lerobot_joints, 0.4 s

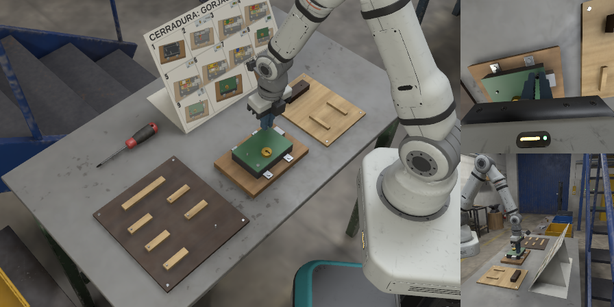R joints 34 30 128 0 21 -167, 405 -230 68, 3 -2 -100, -74 -68 -1, 7. Torso joints 589. Base. Camera 415 720 1124, 6 -62 -78, -100 -9 0
{"j1.pos": 33.8, "j2.pos": 29.8, "j3.pos": 127.9, "j4.pos": 0.3, "j5.pos": 20.6, "j6.pos": -166.7, "grip.pos": 7, "t1.pos": 588.9, "forward.pos": 0.0, "left.pos": 0.0, "turn_left.pos": 0.0}

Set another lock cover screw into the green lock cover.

{"j1.pos": 33.6, "j2.pos": 30.3, "j3.pos": 127.9, "j4.pos": 0.2, "j5.pos": 20.0, "j6.pos": -166.4, "grip.pos": 0, "t1.pos": 588.9, "forward.pos": 0.0, "left.pos": 0.0, "turn_left.pos": 0.0}
